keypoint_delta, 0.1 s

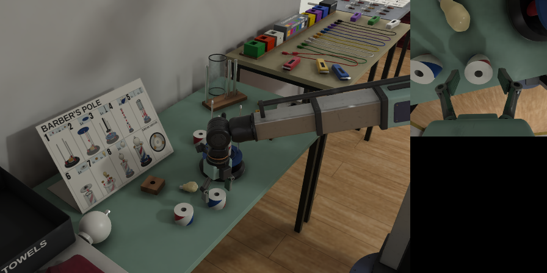R 40 847 930, 0 100 0, 80 0 60, 78. Base. Camera 893, 0 56 83, 100 0 0

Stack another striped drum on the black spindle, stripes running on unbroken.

R500500500525500518475499482 B500500500
